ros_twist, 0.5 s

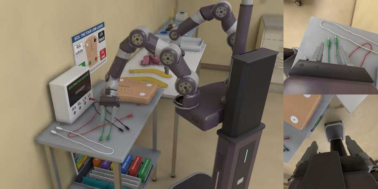R 349 34 198, 0 0 -100, 0 -100 0, 94. L 243 538 81, -48 42 -77, 72 70 -6, 44. Base. Camera -763 977 805, 74 -48 -47, -54 -84 -1

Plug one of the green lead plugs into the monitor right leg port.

right_twist: {linear: {x: 0.000, y: 0.000, z: 0.000}, angular: {x: 0.00, y: 0.00, z: 0.00}}
right_gripper: {position: 0.094}
left_twist: {linear: {x: -0.018, y: 0.004, z: -0.032}, angular: {x: 0.18, y: 0.05, z: 0.17}}
left_gripper: {position: 0.044}
cmd_vel: {linear: {x: 0.000, y: 0.000}, angular: {z: 0.000}}
